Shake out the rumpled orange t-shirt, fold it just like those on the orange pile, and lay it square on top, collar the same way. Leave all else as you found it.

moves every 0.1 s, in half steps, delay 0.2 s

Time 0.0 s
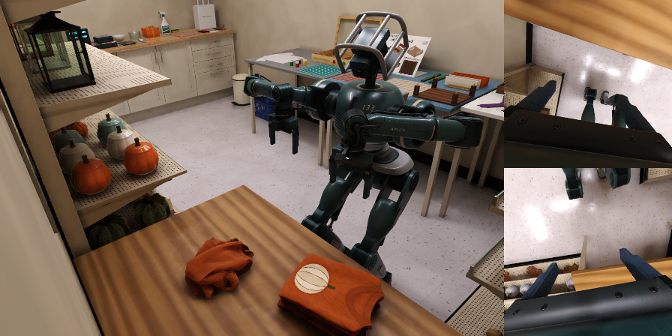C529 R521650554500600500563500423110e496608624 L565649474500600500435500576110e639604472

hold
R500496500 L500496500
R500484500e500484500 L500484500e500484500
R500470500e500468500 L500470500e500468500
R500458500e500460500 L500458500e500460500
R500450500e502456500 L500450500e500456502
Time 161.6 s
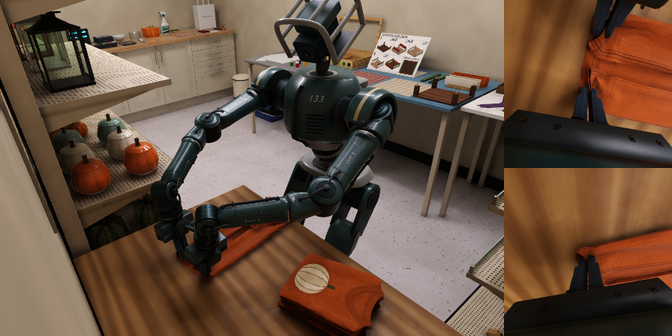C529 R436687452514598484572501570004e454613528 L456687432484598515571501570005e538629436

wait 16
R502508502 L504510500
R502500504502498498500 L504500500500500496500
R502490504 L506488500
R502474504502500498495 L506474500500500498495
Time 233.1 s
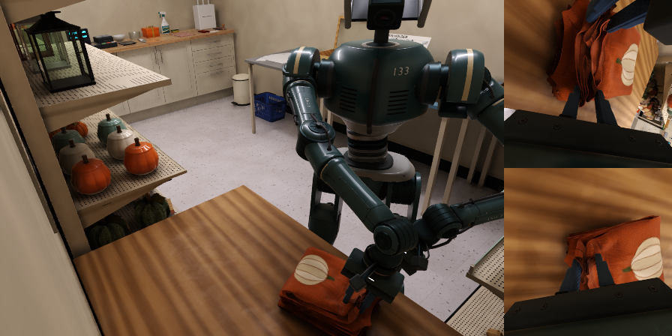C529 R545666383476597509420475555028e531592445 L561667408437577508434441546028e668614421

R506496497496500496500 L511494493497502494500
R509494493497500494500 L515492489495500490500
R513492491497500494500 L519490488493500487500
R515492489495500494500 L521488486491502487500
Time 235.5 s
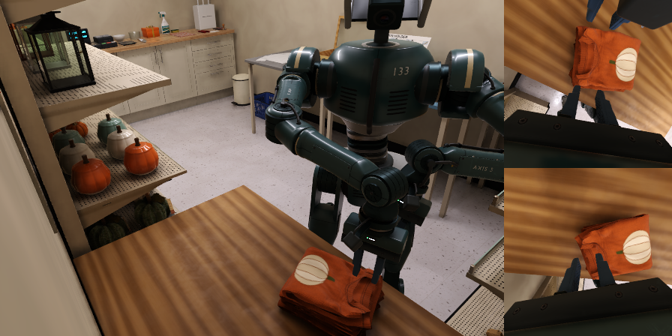C529 R548640381494600499418495556028e512578445 L566640406470595489419481556028e656598408

R492478505500500498500 L493476509498500496500
R494482503 L493482507
R496488502 L496488504498500498500
hold
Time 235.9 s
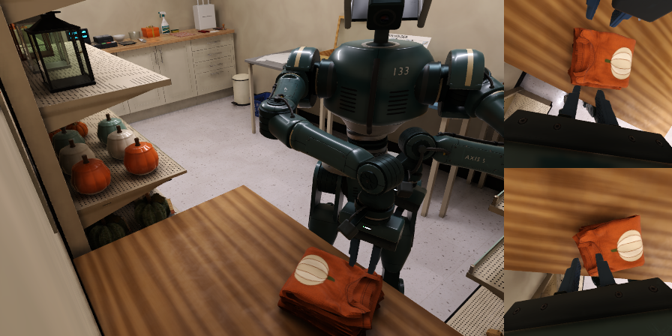C529 R546634382495600499418496556028e508576446 L564634409473595487419485556028e652596406

R500498500 L500500502
hold
L500500500
R500502500 L500502500
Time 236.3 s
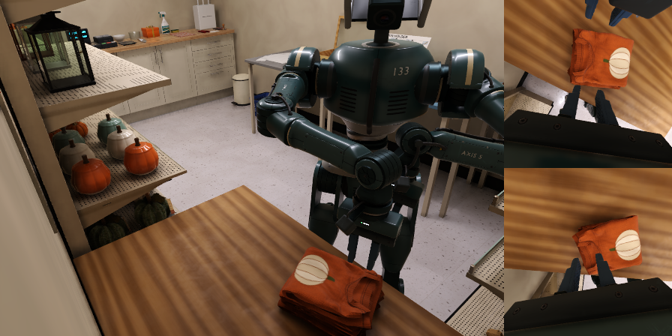C529 R546633382495600499418496556028e508575446 L564634409474596487419486556028e651596406

R498510500 L498510500
R496520500 L496520500500500498500
R494534500502502498500 L492532499502500494500
R492542499 L490542499503500492500
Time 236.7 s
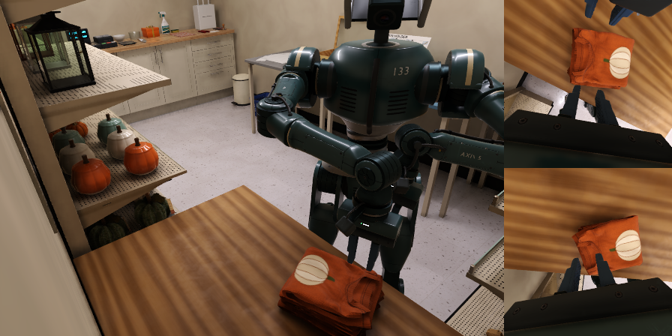C529 R546636382495600499418496556028e508576446 L564636409474596487419486557028e651597406

R492548501 L488550499500500494500
R490552501 L488554499500500494500
R490554499502500498500 L490554499503502492500
R490552499 L488552499503502492500
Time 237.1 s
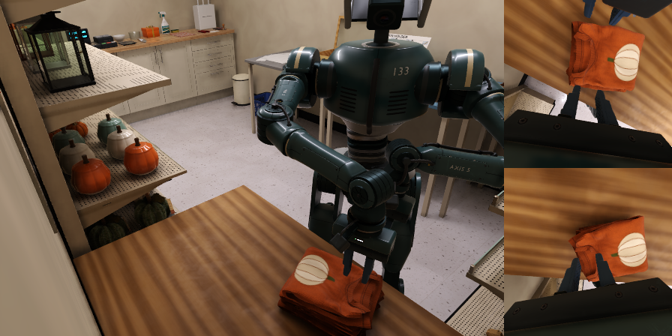C529 R543648383496600501418496557028e508582446 L561648409480597488418490557028e646601407

R492550499 L488550499501500492500e478510502
R492544499500500498500 L490546499500500494500
R496534500 L492534499500500496500
R498524500 L496524502502500496500
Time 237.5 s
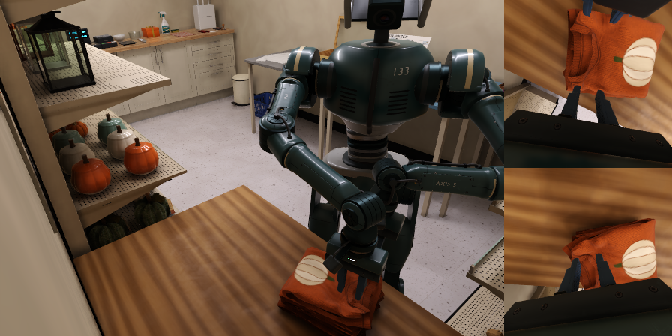C529 R542657382497600502418496557028e510588447 L559658408485598490418494557028e642604408

R498512500 L498512500
L500504500500500500500
hold
hold
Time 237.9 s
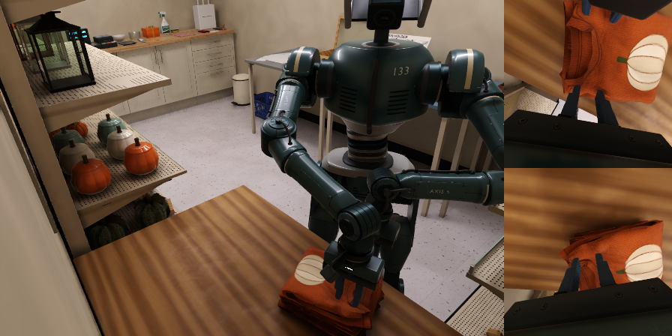C529 R541660382497600502418497557028e510589447 L558661409487599490418495557028e640606408

hold
R500502500 L500502498
R502504500 L500504498
R502508498502500500500 L500506498
R504510498 L502508500
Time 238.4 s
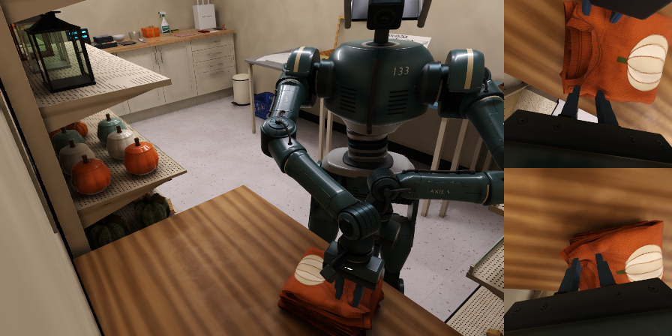C529 R541661382497600502418497557028e510590447 L558661408487599490418495557028e640606408

R504510498 L502510500
R502510498 L502510498
R502510498 L502510498
R502512498 L502510498
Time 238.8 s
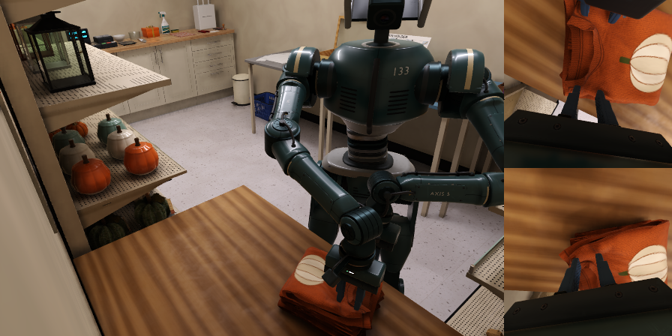C529 R542663382497600503418496557028e513591447 L559664408487599490418495557028e641607409

R502510498 L502510498
R502510498 L502510498
R502510498 L502510498
R504510498 L502510498
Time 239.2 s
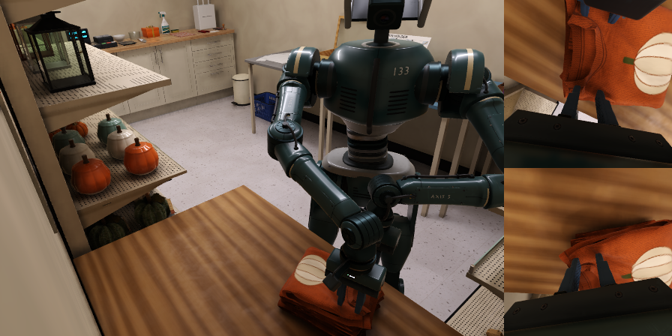C529 R542666382497600503418496557028e514592447 L559666408487599490418494557028e641608409

R504510496 L502508498
R504512496 L502510498
R502512498 L502510498
R502510498 L502510498
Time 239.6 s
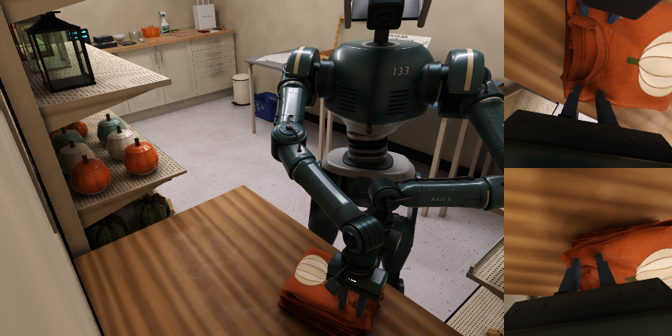C529 R543668381497600503418496557028e517593446 L560668407487599490418495557028e642608410

R502510498 L502510498
R502510498 L504510498
R502508500 L502508498
hold
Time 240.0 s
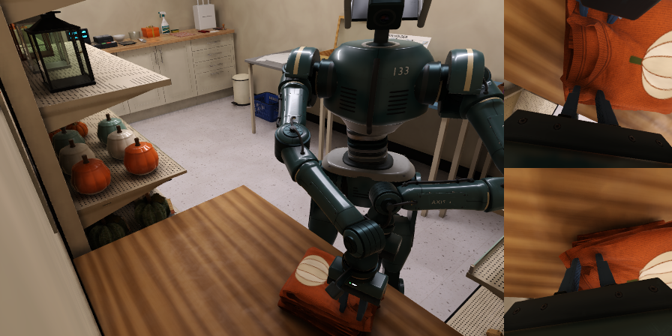C529 R544670381497600503418496557028e519594446 L560670407487599490418494557028e642609410

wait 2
L502502498
R502500498 L502498498
R502492498 L502492500
R500482500 L500482500
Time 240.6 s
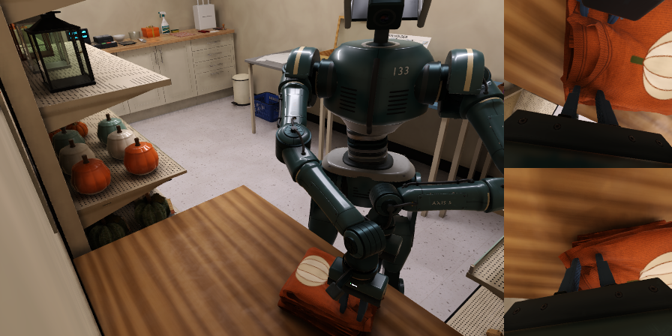C529 R544670381497600503418496557028e519595446 L560670407487599490418494557028e642609410

R498472500498502500500 L500472500
R496466502 L496466502498500500500
R491462507 L492462505
R487464511 L485462509
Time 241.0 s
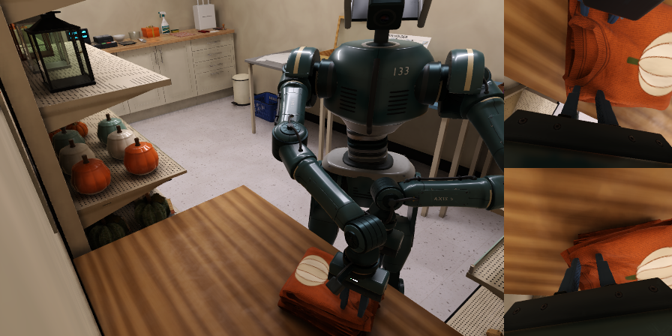C529 R544664381497600502418497558028e515592446 L560665407487599490418495557028e642607409

R483464513 L481464510
R479470516 L475470514
R474476520 L473478516
R472486522 L470486518e466492497
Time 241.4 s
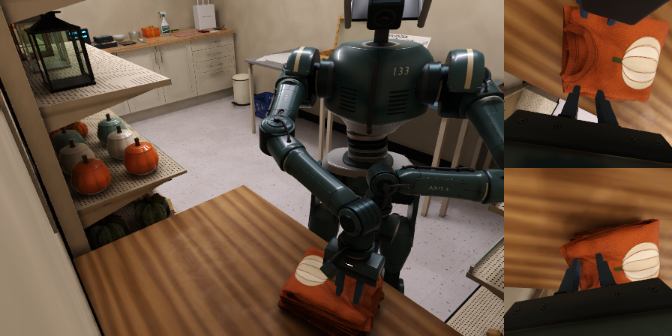C529 R540657384497600501418497558028e507587448 L556657409487599489418495557028e638605408

R470492522 L466492519e464494499
R468496523 L464496521498500502500
R466498523 L464498521
R466498523 L464498521
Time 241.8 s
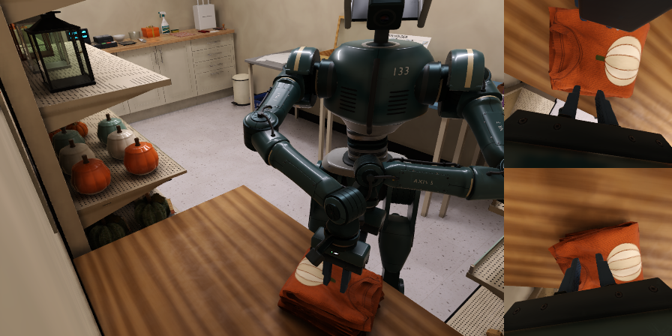C529 R532654389497600502418497558028e497586451 L548654414486598488418495557028e630604408

R464498525 L462498521
R466500523 L464498519498500502500
R470500522 L468498519
R474498518 L475500516
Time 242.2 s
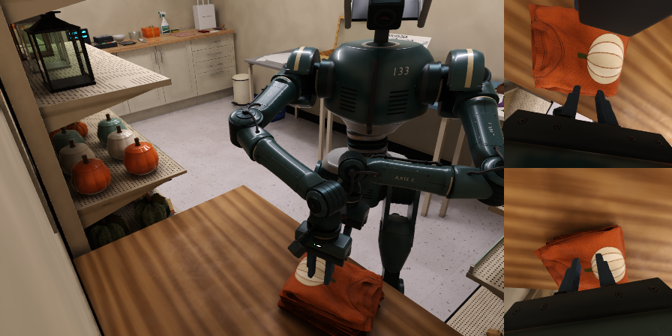C529 R525654394497600502418497558028e489585456 L541654418486598488418495557028e622605410

R481498514 L479500512
R489500509 L487500507
hold
R500500500
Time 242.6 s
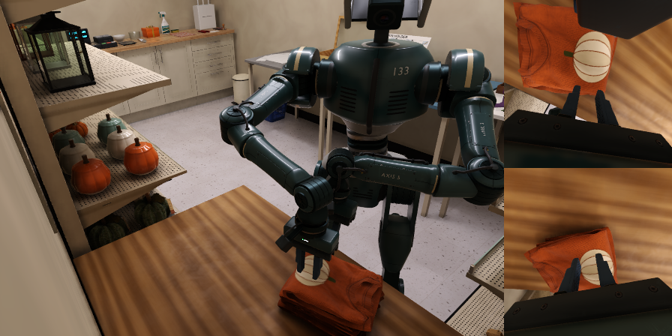C529 R521654397497600502418497558028e484585459 L536654421485598487418495557028e617605411

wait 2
R498502500 L500500500498500500500
R498504500 L498504500
R498508500 L498508502
R498510500 L498510502
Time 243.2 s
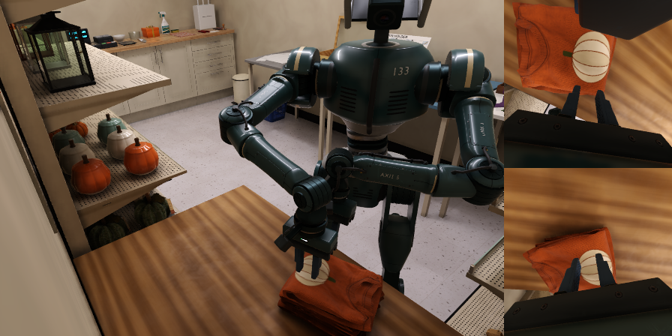C529 R521654397497600502418497558028e484585459 L536654421485598487418496557028e617605411

R500510502500498500500 L498510500
R498512502 L498510500
R498512500 L498510500
R498510500 L496510500
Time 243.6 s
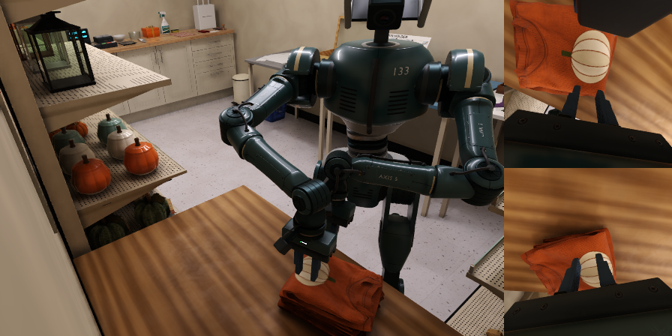C529 R521656397497600502418497557028e484586459 L536656421485598487418496557028e616606412

R498510502 L496512500
R498512502 L498512500
R498512500 L498512500500500502500
R500510500 L498510500
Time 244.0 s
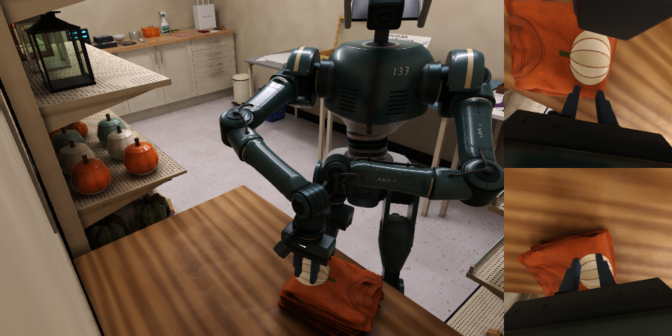C529 R520659397497600502418497557028e484587459 L535659421485598487418496557028e616607412

R500510502 L500510500
R498510502 L498510502
R496512500 L498512502
R498512500 L500512500
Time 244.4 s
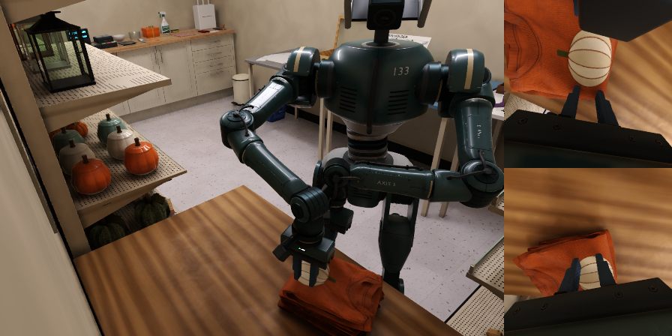C529 R520661398497600502418497557028e485589460 L535661421485598486418495557028e616609413

R500510500 L500510500
R498510500 L500510500
R498512502 L498512502
R500512502 L498512502e498498500
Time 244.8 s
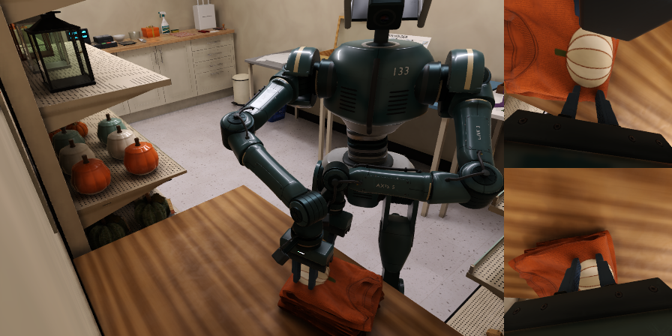C529 R519664398497600502418497557028e485590460 L534663421485598486418495557028e616610414

R498510502 L498510500
R498510502 L500510500
R498510502 L500512502
R500512500 L500510502
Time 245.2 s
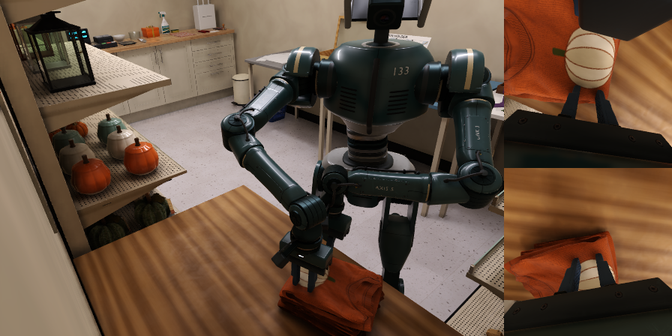C529 R519666398497600502418497557028e485591460 L534666421485598486418495557028e616610414

R500512500 L498510500
R498512500 L498510500
R498510502 L498510502
R498508502 L500508500
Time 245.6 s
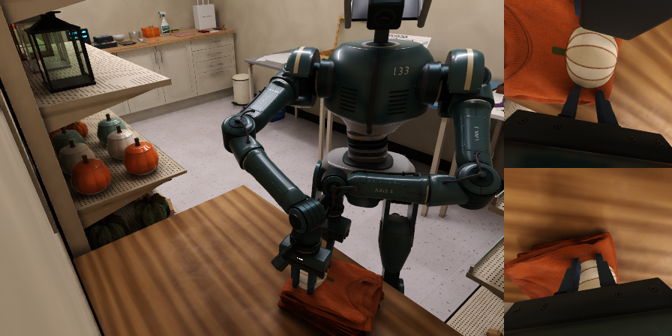C529 R519668398497600502418497557028e485592460 L534668421485598486418495557028e616611414

R498506500 L500506500
hold
hold
hold
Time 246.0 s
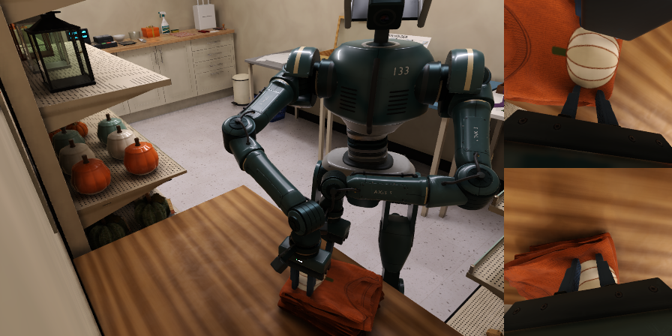C529 R519670398497600502418497557028e486593460 L534669422484598486418495557028e616611415

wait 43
R500494500 L500494500
R500482500 L502482500
R498468500 L502470500502500500500
R500458500502500500503 L500458500502500500503
R500452500 L502452498502500498500
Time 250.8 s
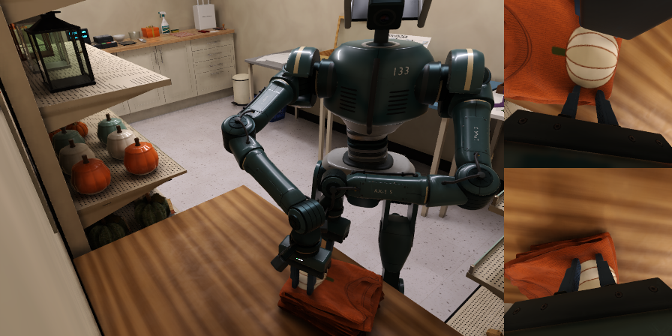C529 R518666398497600502418497557028e484591460 L534666422484598487418495557028e616610414

R500450498500500500507 L504450500502500498510
R498448498 L508450503
R496446498500500500507 L510448503500500500507
R496448496 L510448503502500498500e501472486
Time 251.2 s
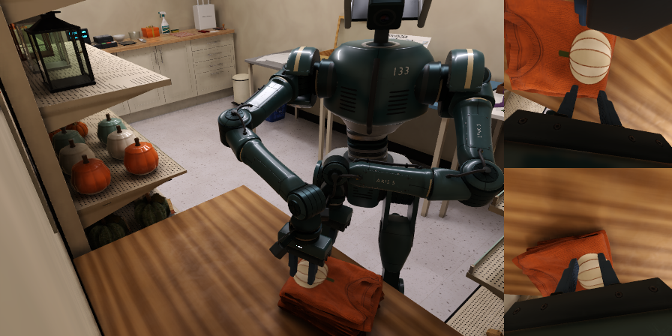C529 R519656398497600502418496557038e483585460 L534656422485598488418495557038e616606412

R497450494500500500509 L510448503502500498508
R496450496 L512450503
R496448496500500500511 L514450505502500498511
R495448494 L516450505502500496500
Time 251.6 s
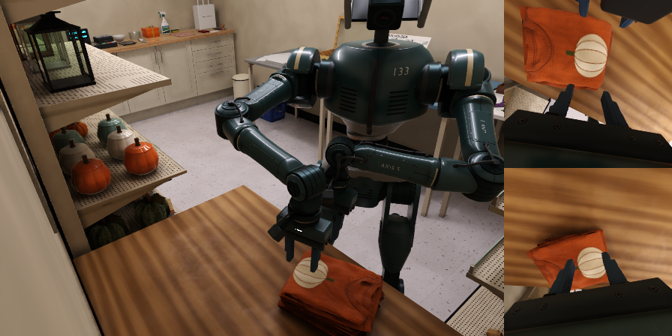C529 R517643397497600502418496557054e482580460 L537643422486598489418494557054e616600409

R493450493500500498513 L518450503502500496514
R492452495498500498500 L518452505504500496500
R493452493498500498512 L518452505504500494512e503462488
R493454493 L518454505e505446484
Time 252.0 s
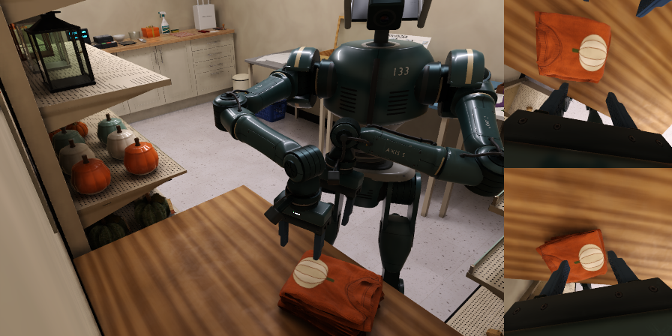C529 R516633396498600502418497557076e481575461 L540633424488599491418495557076e617596407

R492460495498500498505 L516460505502500496505e507448487
R494470498 L512470503e507460491
R496478498 L508478503502500498500e504472494
R500490498 L506490500e504486496
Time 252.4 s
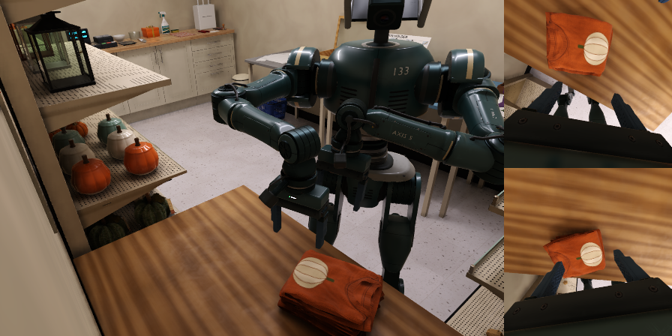C529 R515623395500600500418500557090e480570461 L544623425491599493418496557090e618585404

R500496498 L502496498
L500500500
hold
hold
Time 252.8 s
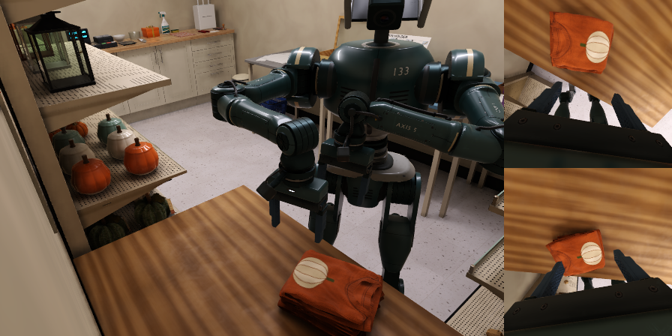C529 R515621394500600500418500557090e481570461 L545621425491599494418496557090e619583404

hold
hold
hold
hold
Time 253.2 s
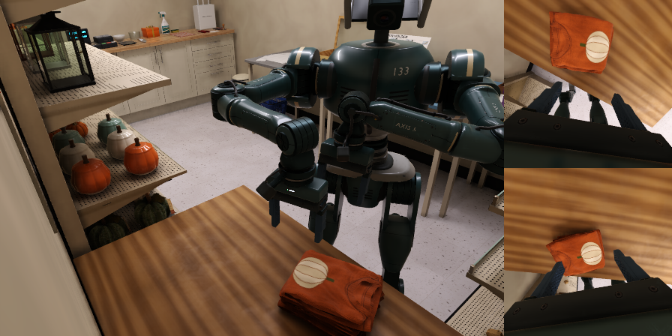C529 R514621394500600500418500557090e481570461 L545621425491599494418496557090e619583404

hold
hold
hold
hold
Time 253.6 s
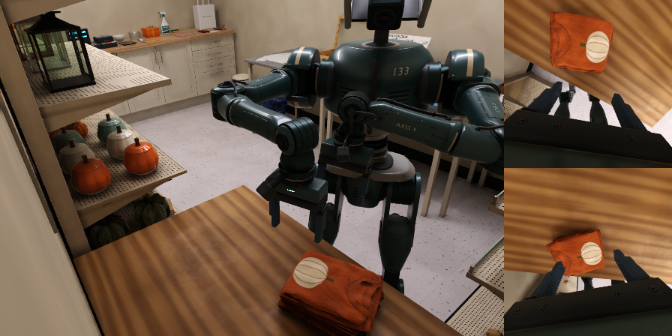C529 R514621394500600500418500557090e481570461 L545621425491599494418496557090e619583404

done
